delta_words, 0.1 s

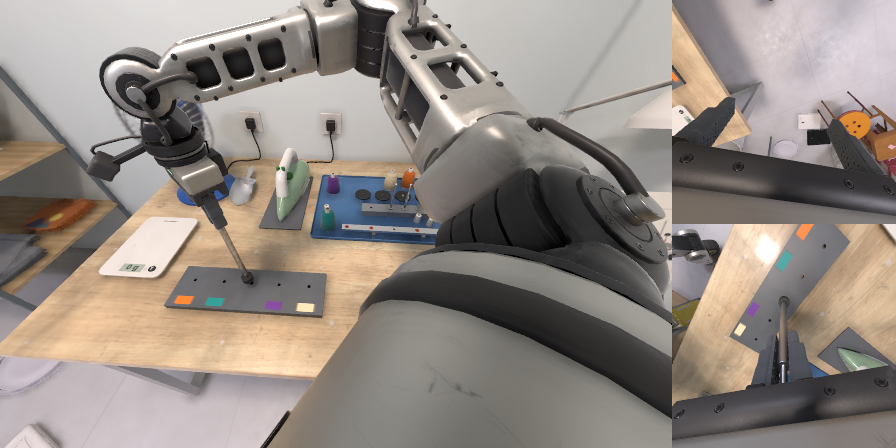R -213 276 288, 0 100 0, -72 0 70, 11. L -510 124 -139, 0 100 0, -63 0 -78, 110. Base. Head -51 45. Camera 520, 0 71 71, 100 0 0

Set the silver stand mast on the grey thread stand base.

R right 1 down 2 away 2 tipaway 0 close 11 L right 0
